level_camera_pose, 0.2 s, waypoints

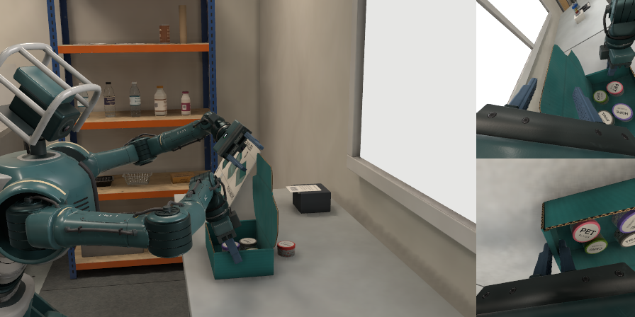R -10 554 1303, 37 93 6, -15 -1 99, 14. L 31 333 1488, 54 34 -77, -62 78 -10, 67. Base. Camera 1414, 0 22 98, 100 1 0
R498639576537593506485499599014 L508583622554534423438578490067 B500500500

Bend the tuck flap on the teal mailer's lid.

R497639576537593506485499599008
